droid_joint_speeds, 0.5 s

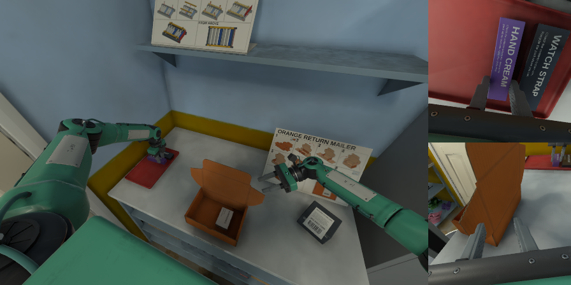R joints 63 25 -85 69 -42 71 -96, 576 7 178, -46 79 -41, 87 50 -2, 45. L joints 74 54 -114 53 106 -55 -89, 615 611 35, 0 1 -100, 100 8 0, 31. Torso joints 748. Base. Camera 133 36 766, 68 30 -66, 41 -91 0

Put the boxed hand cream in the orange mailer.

[0.00, 0.00, 0.00, 0.00, 0.00, 0.00, 0.00, 0.59, 0.39, 0.27, -0.10, 0.59, -0.24, -0.18, 0.54, 0.74, 0.000, 0.000, 0.000, 0.000]
